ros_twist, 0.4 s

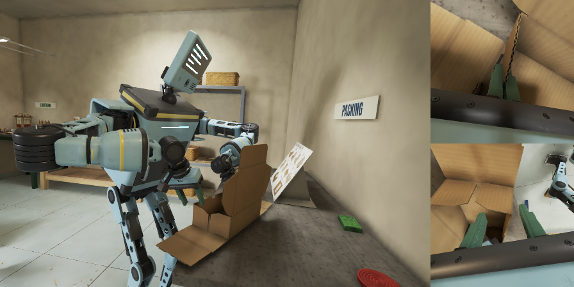R 433 -168 107, 7 44 -90, -94 -27 -21, 55. L 520 63 29, 54 15 -83, 29 -96 2, 2. Base. Camera 872 -675 391, -57 81 -12, 81 58 5

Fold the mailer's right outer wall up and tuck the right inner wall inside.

right_twist: {linear: {x: 0.055, y: -0.197, z: -0.016}, angular: {x: 0.17, y: -0.69, z: 0.97}}
right_gripper: {position: 0.055}
left_twist: {linear: {x: 0.000, y: 0.000, z: 0.000}, angular: {x: 0.00, y: 0.00, z: 0.00}}
left_gripper: {position: 0.000}
cmd_vel: {linear: {x: 0.000, y: 0.000}, angular: {z: 0.000}}
